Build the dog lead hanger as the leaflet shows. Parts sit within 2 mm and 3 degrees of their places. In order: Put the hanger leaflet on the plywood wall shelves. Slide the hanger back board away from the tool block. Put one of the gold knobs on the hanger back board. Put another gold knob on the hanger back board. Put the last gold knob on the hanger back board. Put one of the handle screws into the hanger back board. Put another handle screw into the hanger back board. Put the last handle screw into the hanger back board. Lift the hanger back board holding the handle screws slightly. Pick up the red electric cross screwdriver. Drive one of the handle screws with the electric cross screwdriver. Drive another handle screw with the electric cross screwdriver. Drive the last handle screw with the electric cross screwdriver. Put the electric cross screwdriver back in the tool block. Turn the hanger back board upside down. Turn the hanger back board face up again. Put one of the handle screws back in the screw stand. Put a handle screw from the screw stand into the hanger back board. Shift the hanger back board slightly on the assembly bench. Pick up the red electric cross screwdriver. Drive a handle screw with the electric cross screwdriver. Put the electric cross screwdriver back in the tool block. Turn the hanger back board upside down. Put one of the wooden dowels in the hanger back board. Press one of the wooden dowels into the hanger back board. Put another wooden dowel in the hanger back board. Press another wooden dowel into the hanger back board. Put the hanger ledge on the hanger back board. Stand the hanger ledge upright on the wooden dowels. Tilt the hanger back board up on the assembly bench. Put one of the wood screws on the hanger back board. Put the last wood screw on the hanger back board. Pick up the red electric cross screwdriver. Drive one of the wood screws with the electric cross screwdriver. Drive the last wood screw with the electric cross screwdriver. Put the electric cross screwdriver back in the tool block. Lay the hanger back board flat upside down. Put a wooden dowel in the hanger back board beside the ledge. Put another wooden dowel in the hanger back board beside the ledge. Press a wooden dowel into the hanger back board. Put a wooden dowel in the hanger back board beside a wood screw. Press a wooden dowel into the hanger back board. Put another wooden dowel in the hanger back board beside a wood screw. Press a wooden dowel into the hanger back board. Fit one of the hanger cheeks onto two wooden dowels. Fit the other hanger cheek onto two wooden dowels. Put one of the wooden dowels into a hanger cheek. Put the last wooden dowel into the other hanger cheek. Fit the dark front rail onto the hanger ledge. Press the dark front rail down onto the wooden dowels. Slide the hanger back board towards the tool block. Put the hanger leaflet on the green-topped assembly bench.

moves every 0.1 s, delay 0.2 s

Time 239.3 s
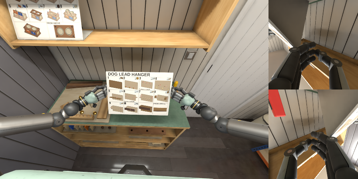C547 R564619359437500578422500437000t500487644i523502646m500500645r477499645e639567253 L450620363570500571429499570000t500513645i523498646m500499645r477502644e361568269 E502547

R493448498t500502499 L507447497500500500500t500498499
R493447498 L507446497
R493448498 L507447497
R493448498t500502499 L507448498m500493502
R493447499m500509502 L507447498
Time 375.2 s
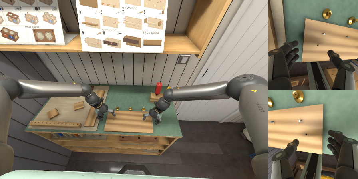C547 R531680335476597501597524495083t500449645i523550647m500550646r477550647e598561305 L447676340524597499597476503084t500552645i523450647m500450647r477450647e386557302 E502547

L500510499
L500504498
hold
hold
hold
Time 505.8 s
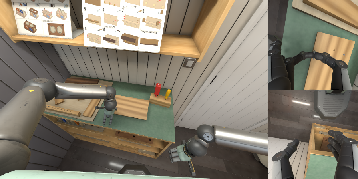C547 R570683275500600500400500496083t500449646i523550647m500550647r477550647e635579256 L445675350472591532507469595000t500511629i523410639m500495631r477409638e406570312 E502547

L465495508508508514500
L464496507508508515500
L464496506507507515500
L465496505507507515500
L466497503507507516500
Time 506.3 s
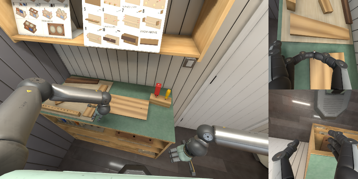C547 R570683275500600500400500496083t500449646i523550647m500550647r477550647e635579256 L428672356458577548529461587000t500511629i523410639m500495631r477409638e403569311 E502547

L467497501506506517500
L469496500505505516500
L470496498505505516500
L472498497505505516500e495523491
L476499497504504514500e478534476
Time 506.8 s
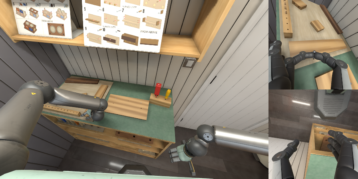C547 R571683275500600500400500496083t500449646i523550647m500550647r477550647e635579256 L410670358445556562550463578000t500511629i523410639m500495631r477409638e403572310 E502547

L476498497503503513500e473531472
L475498496504503513500e482521479
L476499494504504515500t500497498i500502501m500503498r500502501e490517484
L476499493504504517500i500503502m500503499r500503502e493516486
L477500491504503517500r500503502e495515487
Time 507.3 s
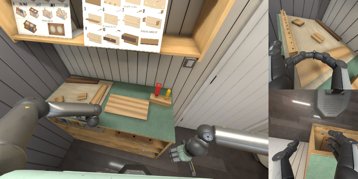C547 R571683275500600500400500496083t500449646i523550647m500550647r477550647e635579256 L395669357437534570566475571000t500511629i523410639m500495631r477409638e394585300 E502547

L478501489504502517500e498513489
L478501488503502517500m500502499e500510492
L480502490502502515500i500499499r500499499e503508496
L485504492502501512500i500498498r500498499e506508499
L490506494502501508500i500497498r500497498e508507502
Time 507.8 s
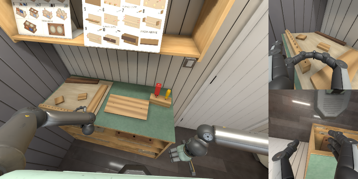C547 R571683275500600500400500496083t500449646i523550647m500550647r477550647e635579256 L383669353434511574574491567000t500511629i523413640m500495631r477413640e391593293 E502547

L495509497501500504500e510506504
L499509499500500501500
L500505499
hold
hold
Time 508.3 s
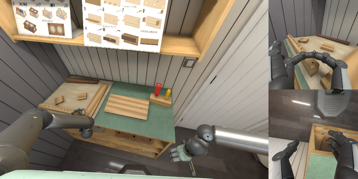C547 R571683275500600500400500496083t500449646i523550647m500550647r477550647e635579256 L378673351434500575575500566000t500511629i523409638m500495631r477410638e394596294 E502547

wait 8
L501499499
hold
hold
L499501499
L499504499
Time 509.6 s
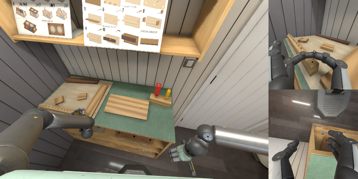C547 R571683275500600500400500496083t500449646i523550647m500550647r477550647e635579256 L379673351434500575575500566000t500511629i523409638m500495631r477410638e395596294 E502547

L499506499
L499506499
L500504499
L500503498
hold
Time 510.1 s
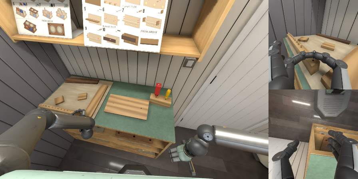C547 R571683275500600500400500496083t500449646i523550647m500550647r477550647e635579256 L378675351434500575575500566000t500511629i523409638m500495631r477410638e397598295 E502547

L499500499
hold
L500500499
L501500498
hold
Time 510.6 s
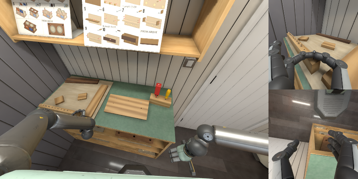C547 R571683275500600500400500496083t500449646i523550647m500550647r477550647e635579256 L378676351434500575575500566000t500511629i523409638m500495631r477410638e398598295 E502547

hold
L501499499
L501499500
hold
L500500500
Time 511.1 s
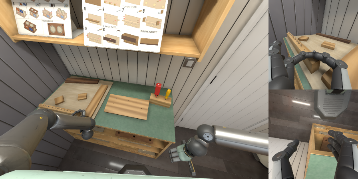C547 R571683275500600500400500496083t500449646i523550647m500550647r477550647e635579256 L378677351434500575575500566000t500510629i523409638m500495631r477410638e398599295 E502547

L499500500
L499499499
L499499498
hold
L500500498
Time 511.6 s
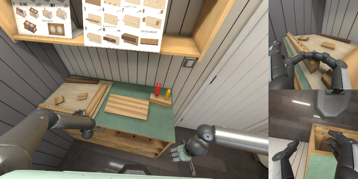C547 R571683275500600500400500496083t500449646i523550647m500550647r477550647e635579256 L378677352434500575575500566000t500510628i523409638m500495631r477410638e399599295 E502547

hold
L501499499
hold
hold
hold
hold
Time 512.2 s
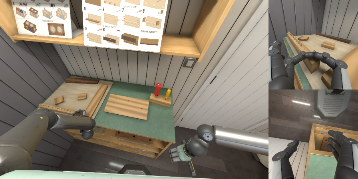C547 R571683275500600500400500496083t500449646i523550647m500550647r477550647e635579256 L378677351434500575575500566000t500510629i523409638m500495631r477410638e399599295 E502547

hold
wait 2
L500500499
L500501499
L500502499
hold
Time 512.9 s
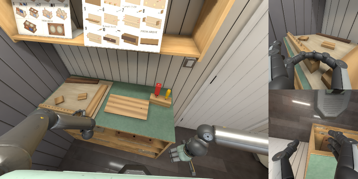C547 R571683275500600500400500496083t500449646i523550647m500550647r477550647e635579256 L378677351434500575575500566000t500510629i523409638m500495631r477410638e399599295 E502547

hold
hold
hold
hold
hold
hold
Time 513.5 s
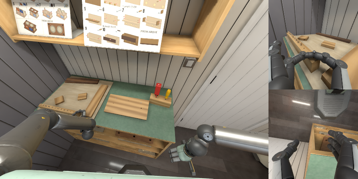C547 R571683275500600500400500496083t500449646i523550647m500550647r477550647e635579256 L378678351434500575575500566000t500510629i523409638m500495631r477410638e400599295 E502547

hold
Lt500499499m500501500
Lt500500501m500501500
Lt500501500m500499500
Lt500501500
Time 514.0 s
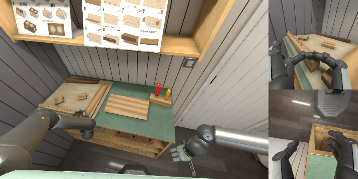C547 R571683275500600500400500496083t500449646i523550647m500550647r477550647e635579256 L378678351434500575575500566000t500510629i523409638m500495631r477410638e399599295 E502547

Lt500502500m500498500
Lt500503500i500497498m500496500r500497498
Lt500506500i500493495m500492500r500493495
Lt500509500i500491493m500489500r500491493
Lt500507500i500492494r500492494
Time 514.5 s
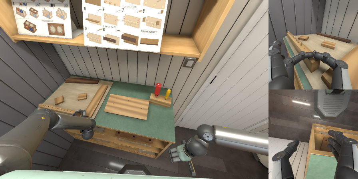C547 R571683275500600500400500496083t500449646i523550647m500550647r477550647e635579256 L378678351434500575575500566000t500512629i523409638m500494631r477410638e399599295 E502547

Lt500504500i500494495m500495500r500494495
Lt500501500
Li500499499r500498498
Li500497497
hold
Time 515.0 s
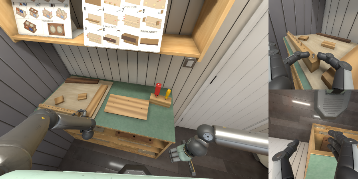C547 R571683275500600500400500496083t500449646i523550647m500550647r477550647e635579256 L378678351434500575575500566019t500520629i523399631m500483631r477399630e399599295 E502547

hold
hold
hold
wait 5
L500493499
L500486499
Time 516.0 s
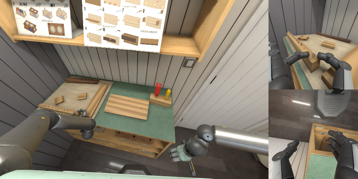C547 R571683275500600500400500496083t500449646i523550647m500550647r477550647e635579256 L378678351434500575575500566019t500520629i523400631m500483631r477398629e399599295 E502547

L500483498
L501482497
L504481494
L507480492
L507481491
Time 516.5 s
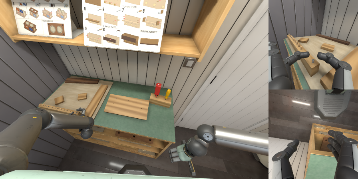C547 R571683275500600500400500496083t500449646i523550647m500550647r477550647e635579256 L378672351434501575575500566019t500520629i523400631m500483631r477398629e393596293 E502547

L505485492
L503491495
hold
hold
hold
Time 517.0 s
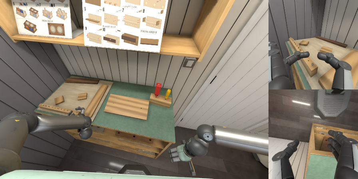C547 R571683275500600500400500496083t500449646i523550647m500550647r477550647e635579257 L381663348434501575575500566019t500520629i523400631m500483631r477398629e385593288 E502547

L500499499 B500499499
B500497488
B500493471
B500489456
B500487449
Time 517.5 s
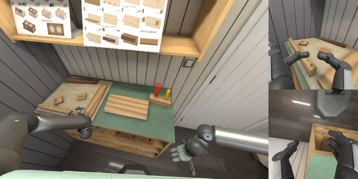C547 R571683275500600500400500496083t500449646i523550647m500550647r477550647e636579256 L382663347434500575575500566019t500520629i523400631m500483631r477398629e385593288 E502547

B500488455
B500492469
B500497487
hold
hold
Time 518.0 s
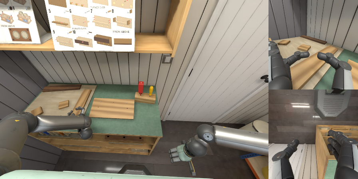C547 R570683275500600500400500496083t500449646i523550647m500550647r477550647e634578255 L381663347434500575575500566019t500520629i523400631m500483631r477398629e384593288 E502547

hold
hold
hold
hold
hold
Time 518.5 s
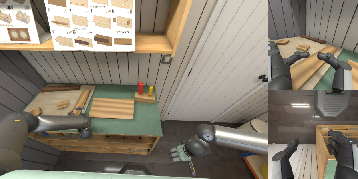C547 R571683275500600500400500496083t500449646i523550647m500550647r477550647e636579256 L382663347434500575575500566019t500520629i523400631m500483631r477398629e385593288 E502547

hold
hold
Le501496504
Le501490508
Le502487511
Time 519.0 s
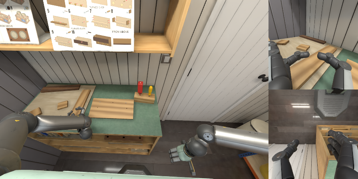C547 R571683275500600500400500496083t500449646i523550647m500550647r477550647e635579256 L382663347434500575575500566019t500520629i523400631m500483631r477398629e385593288 E502547

Le502487511
Le502488510
Le502488509
Le503489510
L501499500i500498498m500501500e504490510
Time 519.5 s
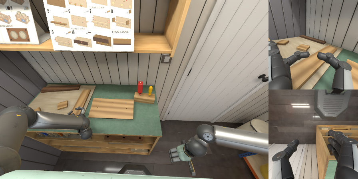C547 R571683275500600500400500496083t500449646i523550647m500550647r477550647e635579256 L381663347434500575575500566019t500520629i523400631m500483631r477398629e385587292 E502547

L498499498499500497500t500499500m500502499e500489506
L493500494497499494500t500497499i500500499m500505498r500502502e493487500
L489501492495498490500t500498500i500497497m500501500r500499500
L489501492494497486500i500497497m500502500r500500501
L489499493493496484500m500499501r500499499
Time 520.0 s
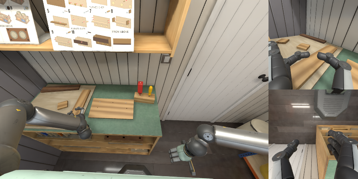C547 R571683275500600500400500496083t500449646i523550647m500550647r477550647e635579256 L381663347434503575575498566018t500519629i523400632m500484630r477398629e384581295 E502547

L489499493493496483500
L489500493493496483500r500499499
L490500493493496483500r500498498
L493503493493497486500e486476487
L497504494495498491500r500497497e480490475
